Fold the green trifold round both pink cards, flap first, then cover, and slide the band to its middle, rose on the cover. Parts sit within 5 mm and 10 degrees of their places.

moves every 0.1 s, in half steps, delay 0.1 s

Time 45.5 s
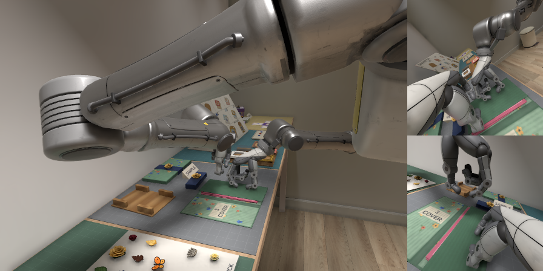C515 R529601454485594469406497535012t516530622i518571624m507547580r489543571e648562459 L512580445505599513461514409012t516469622i518430623m507453580r489457571e459515341

R503504497501498504500 L486520553e517496547
R501500498501498506500t499494503 L497524548e524510548
R507498504502500508500 L506528542e524514540
R515498513504500507500 L510532535e527524535
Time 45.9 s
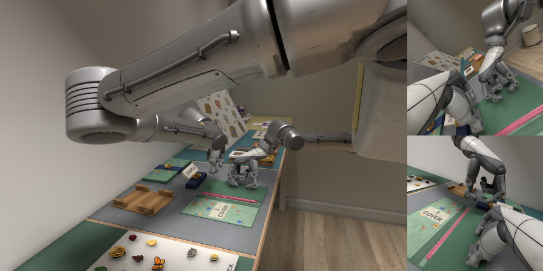C515 R529601454484594470406495534011t516531624i518571624m507547580r489543571e649561459 L509585457506599513461514409012t516470622i518430623m507453580r489457571e462513351

R529494528504500509500 L512536526
R541486544505500511500 L511540520
R523478521504500509500 L508538515
R486476475t500499500 L504532509
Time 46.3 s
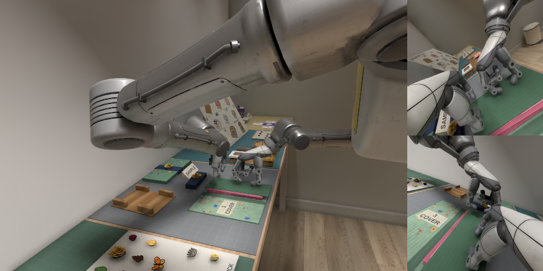C515 R534599460478593472407488535016t515526625i518571624m507547580r489543571e657557459 L511593464505599513461514409012t516470622i518430623m507453580r489457571e467518357

R464488453t500501499 L500526502
R466506459t501504497 L500522498
R482518475t501504497 L501508498
R496524491t501503498 L501486498
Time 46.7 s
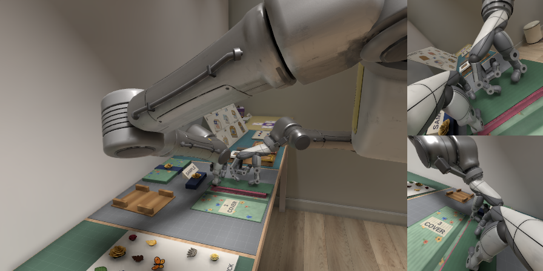C515 R530597454476593473407486534015t516527624i518571624m507547580r489543571e653561455 L512599465505599513461514409012t516469622i518430623m507453580r489457571e470522359

R501518498 L490468484493500504500
R501508498t500501500 L473462465483500508500
R499502496 L470468460481500508500
L473478465485500506500
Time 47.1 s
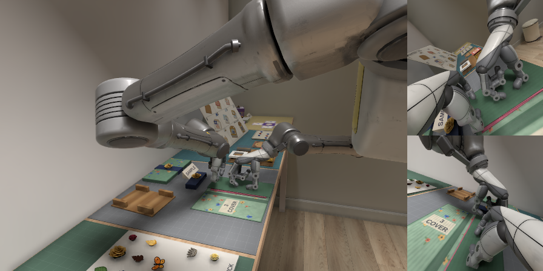C515 R529601453476593473407486534012t516530622i518571624m507547580r489543571e652563454 L509595462503600508461508408012t516470622i518430623m507453580r489457571e467515359

L485488479490500502500
L494494491
Rt500500501
hold
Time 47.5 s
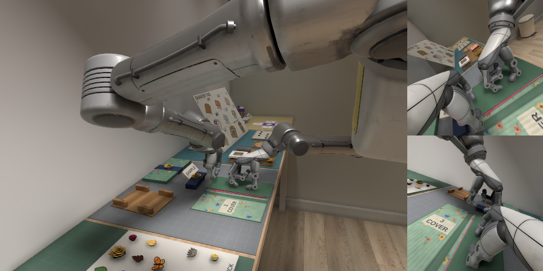C515 R529601453476593473407486534012t516531622i518571624m507547580r489543571e652563454 L506592457500600500461500408012t516470622i518430623m507453580r489457571e464508359

hold
Lt500502502i499495502m500500502
Lt497516509i499478504m499494514r499499508
Lt493537510i500453500m497466537r498485534
Rt500499501 Lt491553498i505444490m499430535r496443548
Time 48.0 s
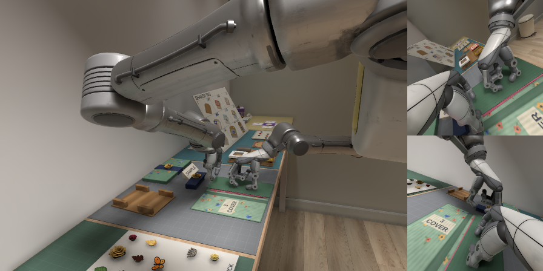C515 R529601453476593473407486534011t516531622i518571624m507547580r489543571e652563454 L505592457500600500461500408022t515474626i517421626m507452585r489457573e464508359

Lt493551484i507455485m501417513r498408527
Li506476487m502442494r502426503
hold
Lt499511491m501491496r502485491
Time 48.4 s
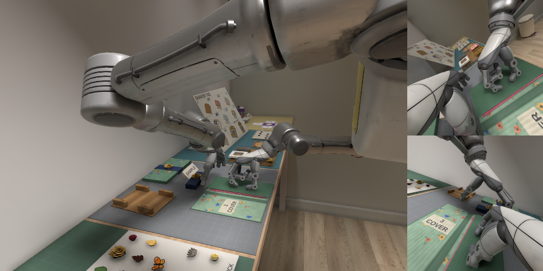C515 R529601453476593473407486534011t516531622i518571624m507547580r489543571e652563454 L505592457500600500461500408104t507528625i523360614m506366616r487372617e464508359

Lt500503496
Lm500498499
hold
Rt500499500 Lt500499501i500502503m500503501
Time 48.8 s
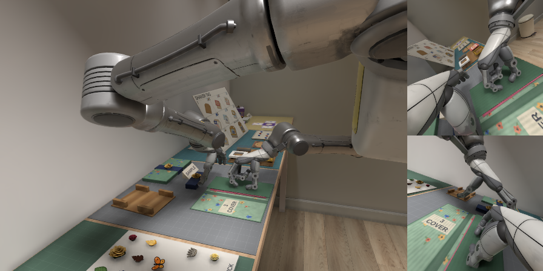C515 R529601453476593473407486534012t516531622i518571624m507547580r489543571e652563454 L506592457500600500461500408104t506539616i524358611m507357613r489357609e464508359

Lt501493507i497509511m499525509r499513507
Lt502483513i494519518m498567502r498559511
Lt502478513i493524517m499581479r499590485
Lt502479510i495522511m502561461r501574459
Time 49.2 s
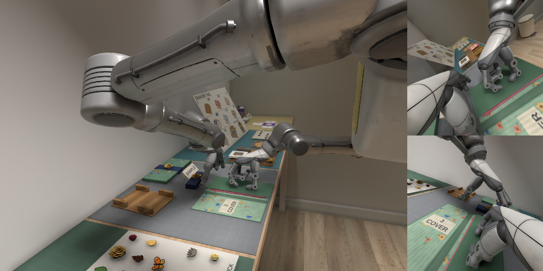C515 R529601453476593473407486534012t516531622i518571624m507547580r489543571e652563454 L505592457500600500461500408104t507527625i520371626m505410619r487400621e464508359

Lm501527468r501535458
Rt500499501 Lr502509477
Li500501501m500502495r501502492
Lr501501496
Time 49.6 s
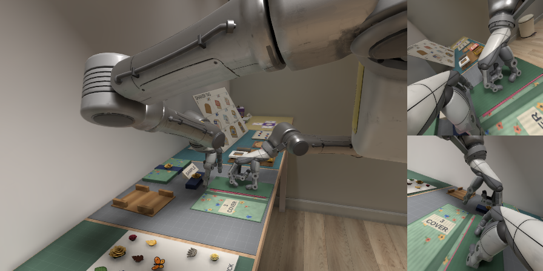C515 R529601453476593473407486534012t516531622i518571624m507547580r489543571e652563454 L505592457500600500461500408074t509510633i516388634m506452581r489456574e464508359

hold
L501498496t501495501i500506501
L501498487t501492501i500509501
L501500477502500500500t502490501i500510501
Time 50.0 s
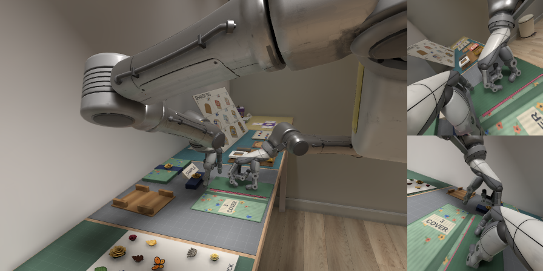C515 R529601453476593473407486534012t516531622i518571624m507547580r489543571e652563454 L506592457500600500461500408068t509507633i516392635m506453580r490457572e464508359

L500500467504500499500t502490500i500509500
R501500498t500498501 L499500461506500499500t502490499i500510498
R502490500 L503500458t502490496i500510495
R504478501 L503502458503500497500t502490492i500510492
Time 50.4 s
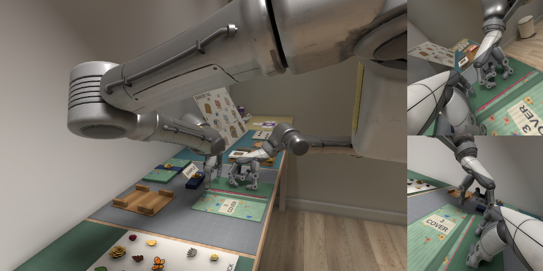C515 R529601453476593473407486534012t516531622i518571624m507547580r489543571e652563454 L506592451501600503461503408047t511493633i516406634m506453580r490457572e462511352

R505468505 L501502461505500497500t502490490i500509490
R508462506500498500500 L501502461t502491492i500509493
R515472511t500501500 L501502459504500499500t500498500i500501500r500500499
R523486517 L503502458503500497500t499498502i500502501m501500497r500500497
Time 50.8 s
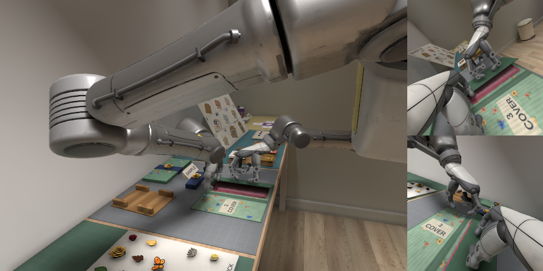C515 R530594455476593473407486534013t516529623i518571624m507547580r489543571e653561457 L506592443502600506461506408028t515480623i516419624m506453580r490457572e459515342

R527502520 L503502458505500497500t499503501i500503499m501500500r499500500
R527510520 L501502459t500499497i500502498m500500501r500500501
R518520514 L501502461504500499500t501498497i501501499
R510528508 L503502460503500497500t501496498
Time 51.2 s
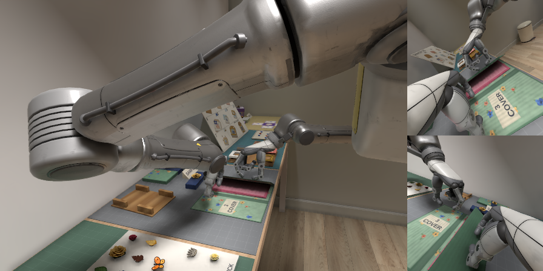C515 R536595459476593472407486534012t516530623i518571624m507547580r489543571e659556459 L506593434503600509461510408028t514481623i517421624m507453580r489457571e458519332

R503526503499500496500t500500499 L505504462503500497500t500501500i500501499
R500522500496500493500 L508506463504500499500t500498500i500505499m500500498r500500499
R500518500495500489500 L511510467504500499500t500499500i499500500m501500500r499500500
R500516500497500486500 L514512472i500501500m500500501
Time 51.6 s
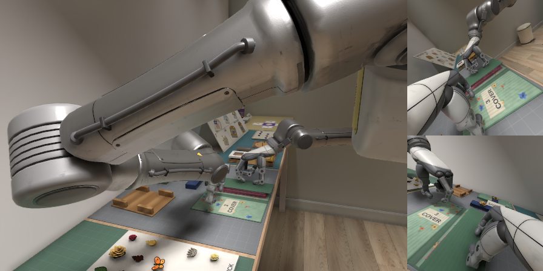C515 R536601460480593470406490534011t517531622i518571624m507547580r489543571e659556460 L507594427504599512462513409025t515479622i517424623m507453579r489457571e458523323

R500510498497500488500 L517512476t500499500i500498501m500500501r500500501e505512485
L520514479t500499500i500499500
Rt500499501 L520516481
Rt500498501 L520516481
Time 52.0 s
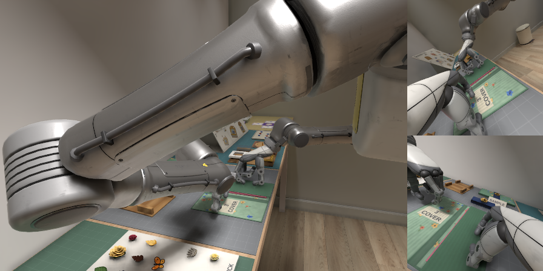C515 R536602460485594469406497534011t517531621i518570623m507547580r489543571e656555463 L511597422505599513462514409024t515478622i517422623m507453580r489457572e460527318

Rt500501500i501497499m500500499r500500499 L519512483
Rt500502500m500500496r500500497 L517510486
Ri500497499 L510506491
Rm500500496r500500497
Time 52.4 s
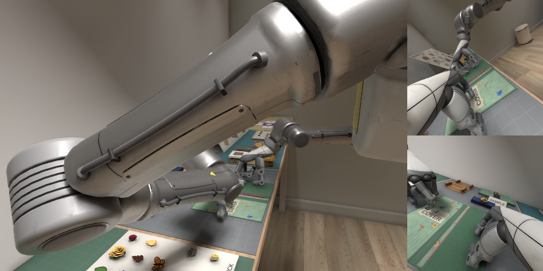C515 R536602460486594469406497534009t517532620i519568622m507547577r489543569e656555463 L515600419505599513461514409024t515478622i517422623m507453580r489457572e462531316

Ri500499500m500500497r500500497
Rt500501501m500500497r500500497
Rr500501498
Ri500501500m500501499
Rt500500501
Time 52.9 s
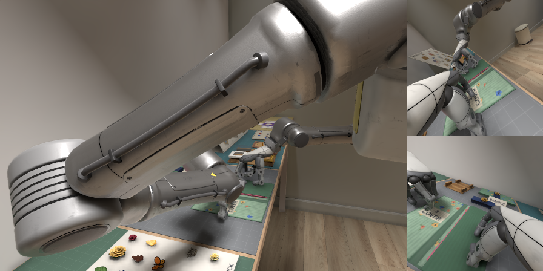C515 R536602460486594469406497534009t517533620i519568622m507548573r489544565e656555463 L515600419505599513461514409024t515478622i517422623m507453580r489457572e462532315

Ri500502501m500500501r500500501
Rm500500502r500500502
Rm500500502
Rm500500502
Ri499501501
Rt499499502r500500501 L502502500
Ri499502501m500500501 L502504500
Rr500500501 L502506500
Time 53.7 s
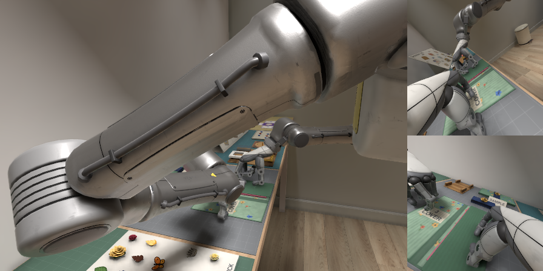C515 R536602460486594469406497534009t517532621i518568623m507547576r489544567e655555463 L515601419505599513461514409024t515478622i517422623m507453580r489457572e462532316

Rm500500502r500499501 L502508500
L502510500
Rr500500501 L502508500
Rr500500501 L502504501t500497500i500503500
